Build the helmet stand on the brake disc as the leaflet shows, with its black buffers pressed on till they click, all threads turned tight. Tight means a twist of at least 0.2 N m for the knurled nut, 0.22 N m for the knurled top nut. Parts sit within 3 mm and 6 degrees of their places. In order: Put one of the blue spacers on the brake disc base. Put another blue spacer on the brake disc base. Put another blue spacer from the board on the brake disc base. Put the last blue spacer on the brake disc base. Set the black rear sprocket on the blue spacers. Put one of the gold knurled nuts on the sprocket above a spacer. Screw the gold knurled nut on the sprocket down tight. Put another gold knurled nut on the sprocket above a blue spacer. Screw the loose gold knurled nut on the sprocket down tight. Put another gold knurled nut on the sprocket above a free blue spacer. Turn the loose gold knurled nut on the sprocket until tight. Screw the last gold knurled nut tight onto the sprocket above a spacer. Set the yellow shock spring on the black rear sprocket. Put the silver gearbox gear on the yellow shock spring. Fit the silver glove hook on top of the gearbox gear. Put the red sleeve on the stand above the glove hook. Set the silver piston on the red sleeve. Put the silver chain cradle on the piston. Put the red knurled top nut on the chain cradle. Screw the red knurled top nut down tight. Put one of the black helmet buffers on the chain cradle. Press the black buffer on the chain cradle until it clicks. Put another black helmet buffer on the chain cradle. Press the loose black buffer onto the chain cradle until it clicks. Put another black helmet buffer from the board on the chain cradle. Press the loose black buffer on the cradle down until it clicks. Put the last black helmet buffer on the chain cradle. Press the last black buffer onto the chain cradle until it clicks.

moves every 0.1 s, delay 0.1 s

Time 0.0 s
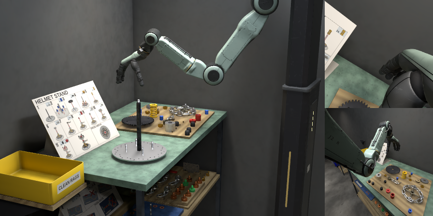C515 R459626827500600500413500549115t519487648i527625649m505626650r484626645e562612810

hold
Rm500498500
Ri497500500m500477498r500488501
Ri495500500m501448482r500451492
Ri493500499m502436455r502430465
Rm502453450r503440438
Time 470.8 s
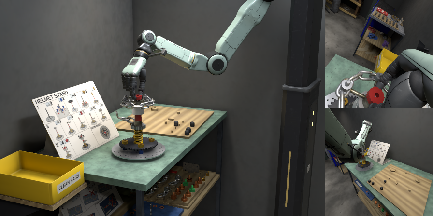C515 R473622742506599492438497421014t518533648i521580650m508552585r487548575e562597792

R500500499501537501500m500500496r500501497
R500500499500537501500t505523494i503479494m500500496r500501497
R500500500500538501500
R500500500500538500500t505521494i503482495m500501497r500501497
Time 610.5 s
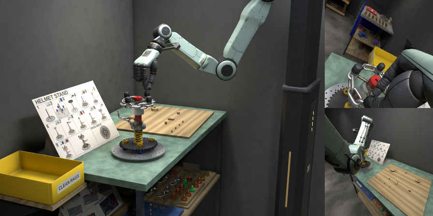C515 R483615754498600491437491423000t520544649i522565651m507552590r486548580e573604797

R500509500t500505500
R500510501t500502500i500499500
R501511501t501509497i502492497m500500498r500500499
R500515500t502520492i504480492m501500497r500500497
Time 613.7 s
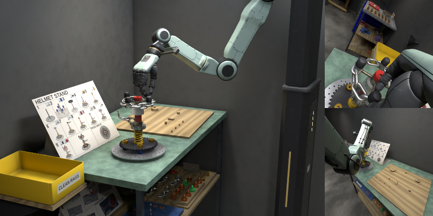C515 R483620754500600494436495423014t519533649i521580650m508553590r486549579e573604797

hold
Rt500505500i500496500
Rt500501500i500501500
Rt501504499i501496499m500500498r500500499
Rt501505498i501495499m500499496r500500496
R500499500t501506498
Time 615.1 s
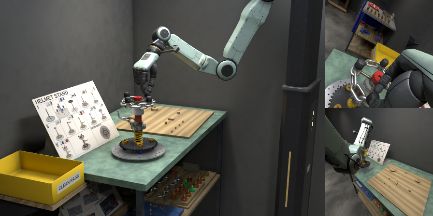C515 R483618754500600494436495423005t519540649i521574650m508553580r486550571e573603797

R497489507t500501500i500499500
R494480515t500499500i500501500
R493480530501500500500t500496500i500503500m500500502r500500502
R492485542t500492500i499507500m500498504r500499505
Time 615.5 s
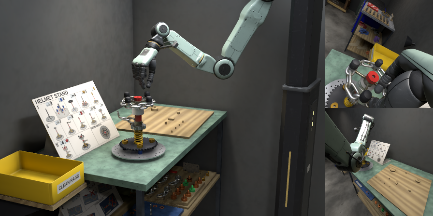C515 R481613758500600494437495423004t520540648i521574650m508553580r486550571e570602798

R494490548502500500500t500490500i499509500m500498505r500499506
R496494549503500500500t500488500i499511500m500498505r500499505
R497495549503500500500t500488500i499512500m500500503r500499503
R497495547t500488500i499512500m500500503r500500502
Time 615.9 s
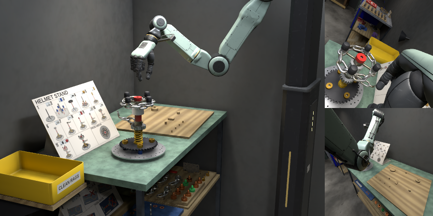C515 R479609780500600497436497423020t519528648i520585650m508551586r486549578e566600805

R497496540503500500500t500488500i500511500m499502503
R498497531t500489500i500511500
R499497516t500489500i500511500
R500499504501500499500t500489500i500511500
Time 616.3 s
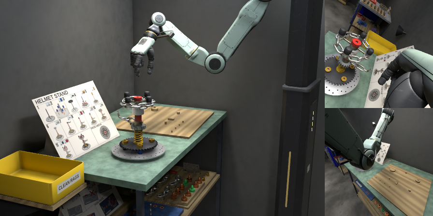C515 R478607796499600499436499423043t519514648i520600650m507553589r486549579e564599812

R500500499t500489500i500510500
R500500499i500506500
Ri500502500
hold
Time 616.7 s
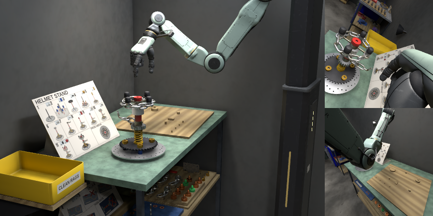C515 R478607796500600500437500423060t519502648i519611650m507553589r486549579e563598812

hold
hold
hold
hold
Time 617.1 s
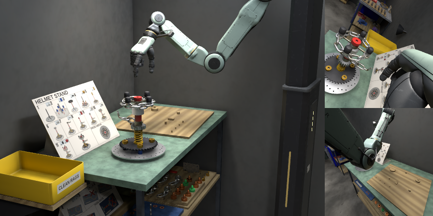C515 R478607796500600500437500423061t519502648i519611650m507553589r486549579e563598812

hold
hold
hold
hold
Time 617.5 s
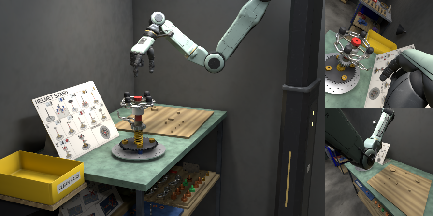C515 R478607796500600500437500423061t519502648i519611650m507553589r486549579e563598812

hold
hold
hold
hold
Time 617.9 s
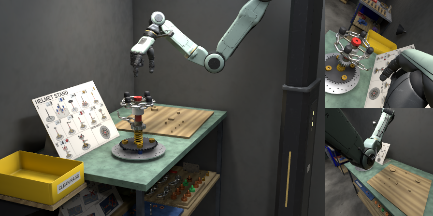C515 R478607796500600500437500423061t519502648i519611650m507553589r486549579e563598812

done
